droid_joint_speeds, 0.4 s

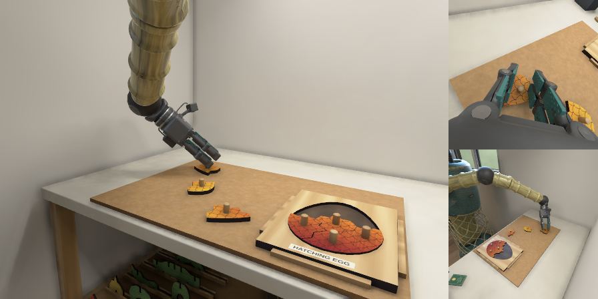R joints 108 -16 38 57 95 77 120, 952 115 53, 45 -59 -67, -79 -61 0, 32. Torso joints 573. Camera 287 -280 256, 86 45 -23, 47 -88 3

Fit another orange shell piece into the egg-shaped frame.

[0.00, 0.00, 0.00, 0.00, 0.00, 0.00, 0.00, 1.00, 0.000]
